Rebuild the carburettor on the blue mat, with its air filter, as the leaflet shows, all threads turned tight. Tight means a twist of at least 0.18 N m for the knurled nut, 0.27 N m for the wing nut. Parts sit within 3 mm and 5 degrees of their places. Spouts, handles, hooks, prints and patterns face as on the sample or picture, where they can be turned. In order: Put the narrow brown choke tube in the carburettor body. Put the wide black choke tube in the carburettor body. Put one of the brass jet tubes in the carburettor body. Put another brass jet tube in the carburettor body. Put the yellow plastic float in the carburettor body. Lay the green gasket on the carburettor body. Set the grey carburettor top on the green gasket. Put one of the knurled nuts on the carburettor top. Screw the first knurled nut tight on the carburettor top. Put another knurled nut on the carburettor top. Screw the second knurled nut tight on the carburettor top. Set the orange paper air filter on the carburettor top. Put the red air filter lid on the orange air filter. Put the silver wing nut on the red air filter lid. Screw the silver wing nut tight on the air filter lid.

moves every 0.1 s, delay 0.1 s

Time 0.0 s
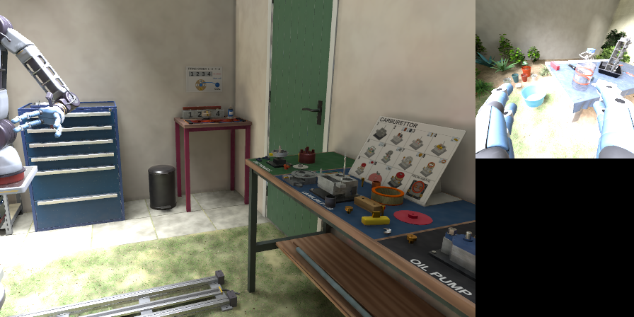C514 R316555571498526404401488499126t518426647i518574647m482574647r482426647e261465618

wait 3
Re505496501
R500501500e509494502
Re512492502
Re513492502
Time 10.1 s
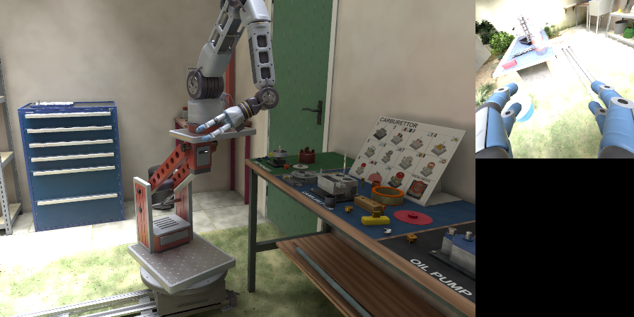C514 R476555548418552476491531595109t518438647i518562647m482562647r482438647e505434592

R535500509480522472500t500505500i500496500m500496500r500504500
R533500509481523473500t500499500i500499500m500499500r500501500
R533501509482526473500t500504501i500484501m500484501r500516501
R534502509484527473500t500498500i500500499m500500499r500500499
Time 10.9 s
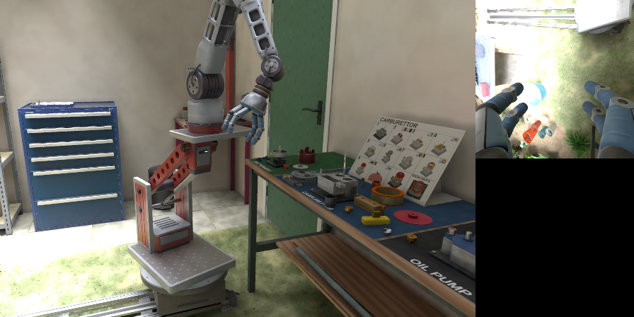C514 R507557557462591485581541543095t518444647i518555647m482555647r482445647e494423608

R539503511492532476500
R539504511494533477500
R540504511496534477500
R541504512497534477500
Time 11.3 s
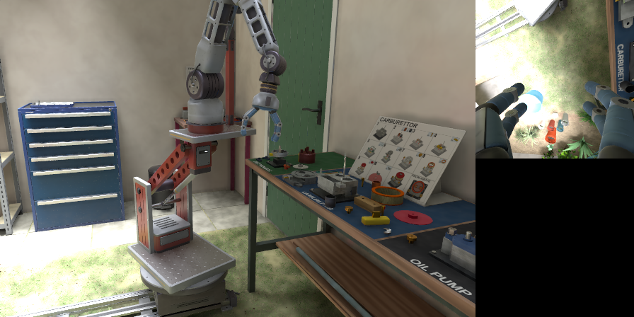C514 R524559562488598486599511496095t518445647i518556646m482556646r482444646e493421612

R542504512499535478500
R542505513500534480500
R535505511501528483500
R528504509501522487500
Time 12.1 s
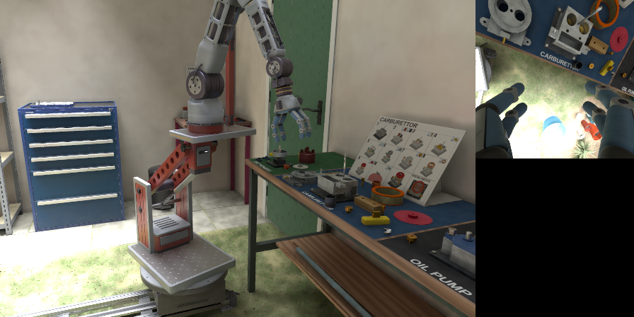C514 R553561570522596482563471428095t518445647i518556646m482556646r482444646e499422614

R523502507502517490500
R523502508502516490500
R523502507503516490500
R523502507504517490500
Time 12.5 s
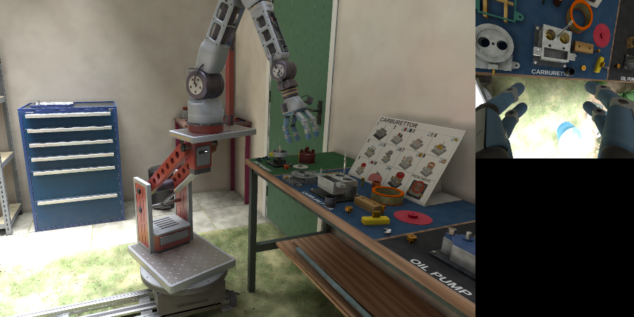C514 R563562573531593479539467414095t518445647i518556646m482556646r482444646e503424615

R523502507504517490500
R523502507504516490500
R523501507505515489500
R523502507506515489500
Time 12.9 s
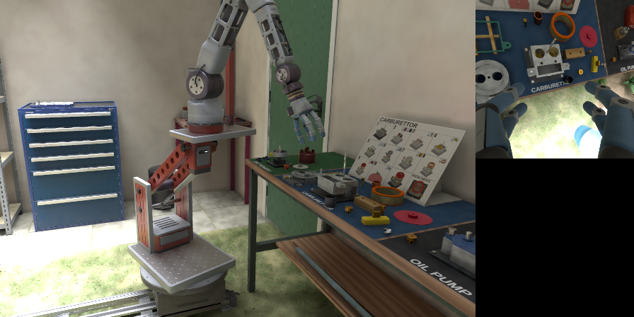C514 R572563576539589476512469406095t518445647i518556646m482556646r482444646e508426615

R522502508506515489500
R522502507506516489500
R521501506506516489500
R521501506507515489500
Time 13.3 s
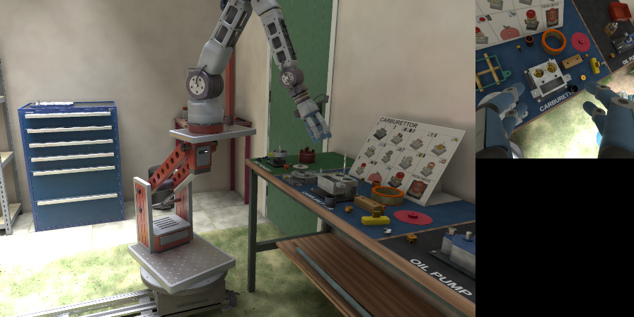C514 R582563579547585474486478403095t518445647i518556646m482556646r482444646e513428616

R522501507507514488500
R522502506507514489500
R522502506507514489500
R520502506506513490500
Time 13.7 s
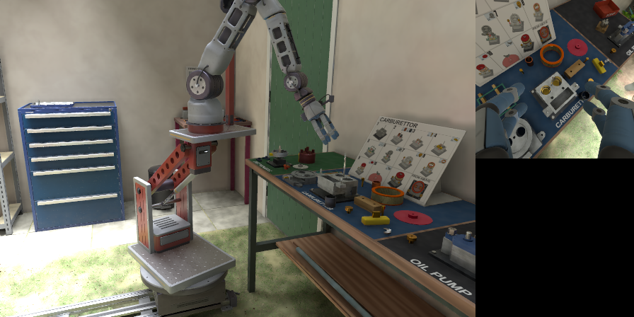C514 R591564581554579472463492407095t518445647i518556646m482556646r482444646e519431617

R512502504504509493500
hold
hold
R500500500
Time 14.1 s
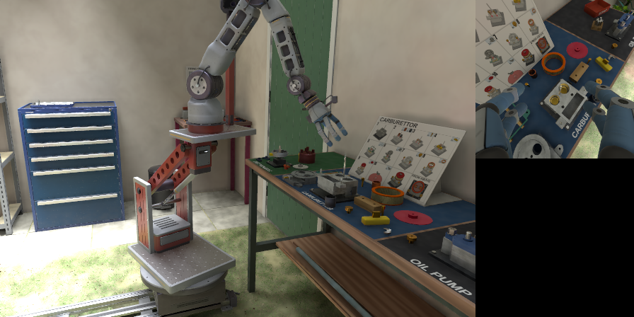C514 R596564583557576470453500412095t518445647i518556646m482556646r482444646e521432618

R503500500t500504500i500498500m500498500r500502500
R518500499t500508500i500494500m500494500r500506500
R534503497499500499500t500510500i500491500m500491500r500509500
R546510496498500498500t500509500i500489500m500489500r500511500
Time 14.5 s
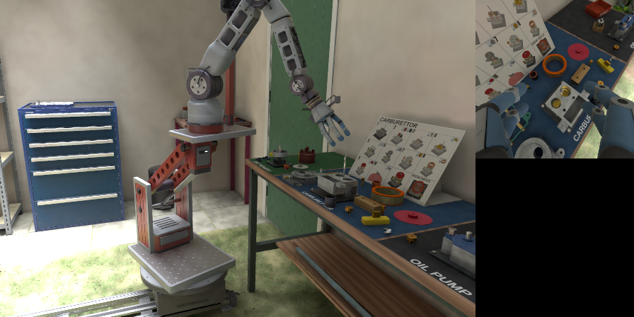C514 R603565582558576470453500411082t518452647i518550646m482550646r482450646e525434618

R549518497498501498500i500489500m500489500r500511500
R548527500498501497500t500504500i500489500m500489500r500511500
R544534503498500497500t500504500i500489500m500489500r500511500
R539540505498500497500t500505500i500495500m500495500r500505500
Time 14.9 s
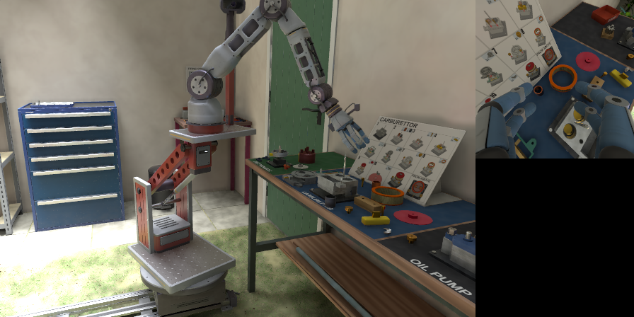C514 R623575582560573467453499412062t518459647i518537646m482537646r482463646e540448617

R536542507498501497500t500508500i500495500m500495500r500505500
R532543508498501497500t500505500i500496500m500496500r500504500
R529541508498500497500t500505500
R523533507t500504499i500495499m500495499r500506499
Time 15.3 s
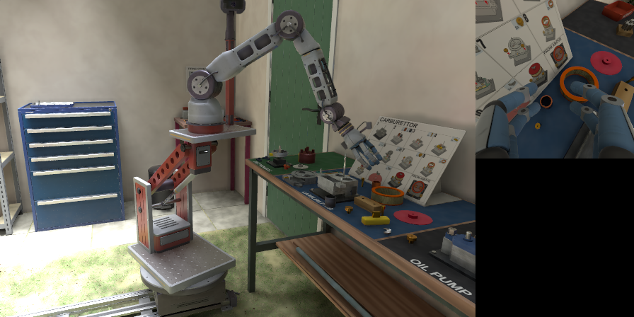C514 R637592585562570465452499412050t518466647i518532646m482532646r482468647e554466619

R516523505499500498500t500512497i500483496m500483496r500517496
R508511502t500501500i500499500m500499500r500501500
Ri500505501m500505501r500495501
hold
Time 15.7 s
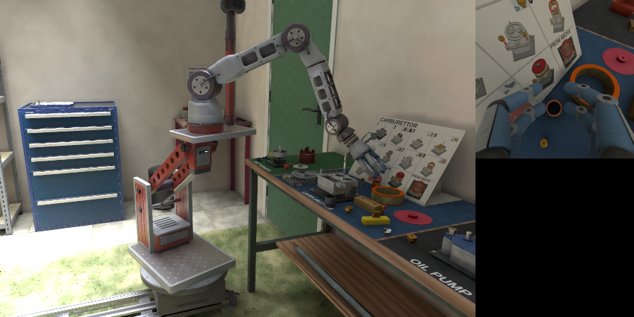C514 R641598587563569464452499412040t518471646i518527646m482527646r482473646e558473619

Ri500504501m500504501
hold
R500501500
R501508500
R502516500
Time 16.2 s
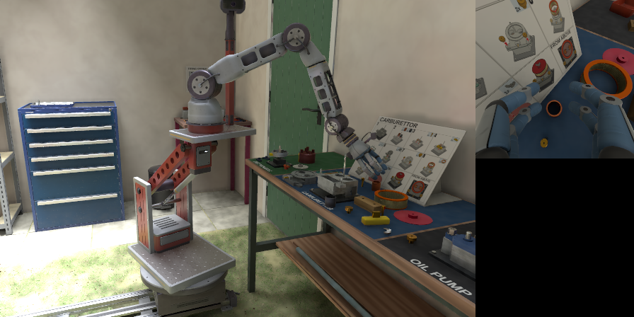C514 R641599587563569464452499412046t518469646i518531647m482531647r482470646e558474619

R502518500
R501515500501500500500
R501509500
hold
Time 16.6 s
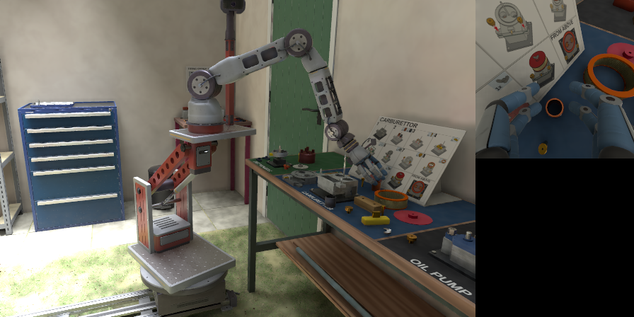C514 R642606587563569465452500412046t518469646i518531647m482531647r482470646e561479619

hold
Rt500501500i500498500m500498500r500501500
Rt500505500i500495500m500495500r500504500
Rt500508500i500495500m500495500r500508500
Rt500504500i500495500m500495500r500504500
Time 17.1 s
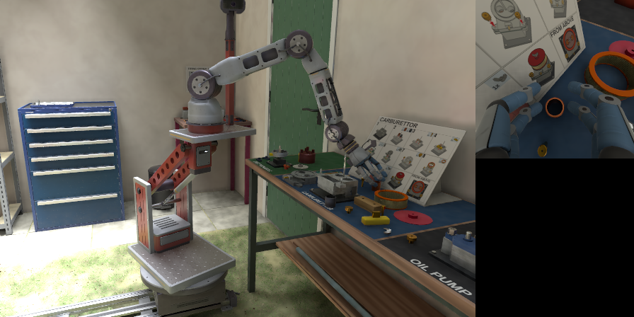C514 R642606587563569465452500412037t518474646i518527647m482527647r482473646e561479619

Rt500504500i500495500m500495500r500504500
Rt500501500i500498500m500498500r500501500
Rt500505499i500494498m500494498r500507499
Rt500510497i500485495m500485495r500515496
